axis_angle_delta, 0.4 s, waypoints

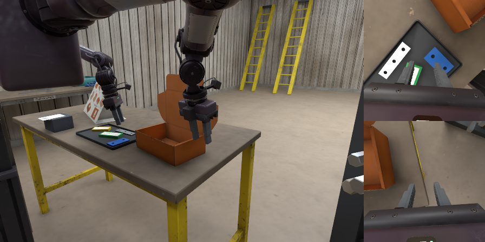R 390 -290 942, 21 0 -98, 1 -100 0, 40. L 373 214 897, 16 -16 -97, -70 -72 1, 42. Base. Camera -81 -719 1181, 65 71 -28, 74 -68 -2

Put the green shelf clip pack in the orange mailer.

right position: 0.0 0.1 0.0
left position: -2.1 7.6 -0.4; rotation: 0.00 -0.04 -1.00 15.3; gripper: 6.8
base: 0.0 0.0 0.0
